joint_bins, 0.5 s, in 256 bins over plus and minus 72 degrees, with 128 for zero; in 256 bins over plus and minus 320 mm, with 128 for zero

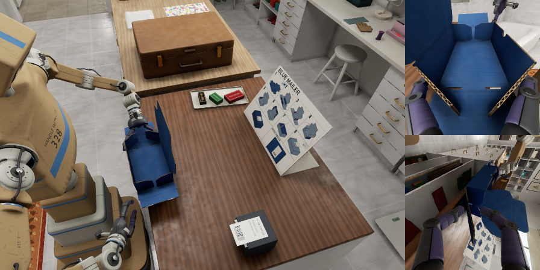R joints 43 87 -97 116 6 31 36, 288 -264 932, 36 86 -36, 0 38 92, 30, tips 0 -24 146, 0 23 146. L joints 30 34 -41 87 -56 14 114, 373 65 888, 7 -92 -38, -100 -8 0, 126, tips 0 90 136, 0 -86 138. Torso joints 536. Base. Camera 395 -788 1865, 19 64 -75, 96 -28 1

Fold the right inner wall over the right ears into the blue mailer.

122 112 126 105 150 137 139 90 128 125 128 128 131 128 128 128 128 128 128 128 128 255 128 127 128 128 129 128 128 128 128 128
